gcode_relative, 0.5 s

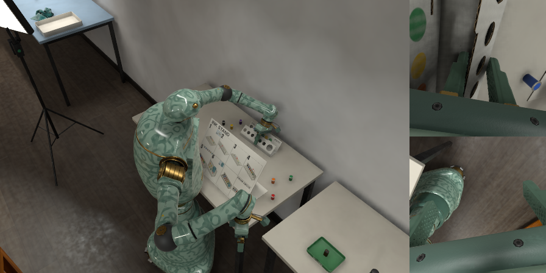R 351 -448 322, 0 0 -100, 0 -100 0, 110. L 442 359 21, -31 -33 -89, -63 -63 45, 25. Base. Camera 323 -1167 1541, -9 71 -70, 99 10 -3

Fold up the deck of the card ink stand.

T2 G91 G1 X-10.3 Y-8.5 Z6.4 A2.0 B-2.0 C0.0 S64.9
